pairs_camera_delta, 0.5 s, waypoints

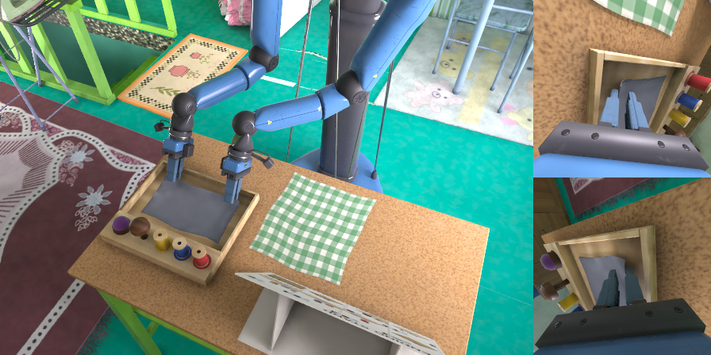R -285 -3 1356, -21 92 32, 38 -22 90, 16. L -104 58 1294, -21 93 32, -38 22 -90, 16. Base. Camera 1056, -4 -64 -77

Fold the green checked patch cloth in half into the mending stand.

R: position x=+21 y=-55 z=-52 rotation rx=+4.2 ry=+1.6 rz=-1.7 grip=+12 | L: position x=+20 y=-55 z=-53 rotation rx=+4.0 ry=+1.5 rz=-1.3 grip=+12 | base forward=+0 left=+0 turn_left=+0.0
